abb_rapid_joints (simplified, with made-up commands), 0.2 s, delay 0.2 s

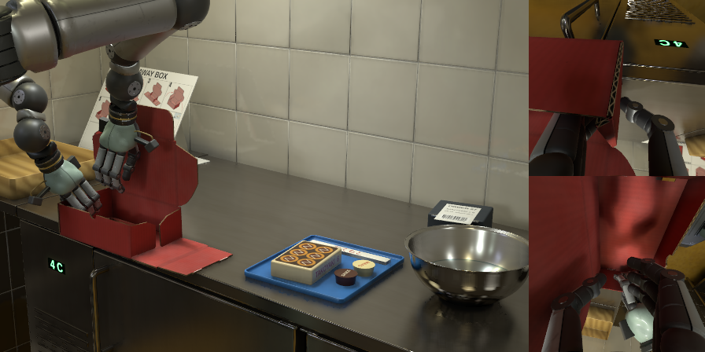R joints 101 16 -115 99 -51 3 -19, 524 27 133, 10 26 -96, -97 -21 -15, 30, tips 0 -25 145, 23 23 147, 0 23 146, -23 23 147. L joints 82 38 -116 117 -49 -46 67, 503 132 33, 48 -8 -87, 4 100 -8, 4, tips 0 11 143, 23 -11 145, 0 -10 145, -23 -9 145. Torso joints 821. Base. Camera -558 -1325 632, 73 63 -28, 65 -76 0
T_ROB_R: MoveAbsJ [101.5,15.6,-115.2,99.5,-51.1,3.2,-18.9], v10, fine, tool0;
T_ROB_R: g_MoveTo 30.1;
T_ROB_R: Set_thumb [0.0,-24.5,145.2];
T_ROB_R: Set_index [23.0,23.4,146.6];
T_ROB_R: Set_middle [0.0,23.3,146.3];
T_ROB_R: Set_ring [-23.0,23.1,146.6];
T_ROB_L: MoveAbsJ [82.1,37.9,-116.1,117.3,-48.5,-45.6,66.7], v10, fine, tool0;
T_ROB_L: g_MoveTo 3.8;
T_ROB_L: Set_thumb [0.0,11.4,143.0];
T_ROB_L: Set_index [23.0,-11.1,145.1];
T_ROB_L: Set_middle [0.0,-10.1,144.9];
T_ROB_L: Set_ring [-23.0,-9.4,144.7];
Set_torso [820.8];
Set_base [0.0,0.0,0.0];

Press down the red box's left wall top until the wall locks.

T_ROB_R: MoveAbsJ [99.9,7.9,-115.0,90.2,-51.7,5.4,-21.3], v200, fine, tool0;
T_ROB_R: g_MoveTo 13.0;
T_ROB_R: Set_thumb [0.0,-15.2,145.2];
T_ROB_R: Set_index [23.0,15.9,146.6];
T_ROB_R: Set_middle [0.0,13.5,146.4];
T_ROB_R: Set_ring [-23.0,14.9,146.7];
T_ROB_L: MoveAbsJ [82.1,37.9,-116.2,117.3,-48.3,-45.7,66.5], v10, fine, tool0;
T_ROB_L: g_MoveTo 0.0;
T_ROB_L: Set_thumb [0.0,-3.7,135.9];
T_ROB_L: Set_index [23.0,-4.8,142.6];
T_ROB_L: Set_middle [0.0,0.8,140.0];
T_ROB_L: Set_ring [-23.0,0.5,140.6];
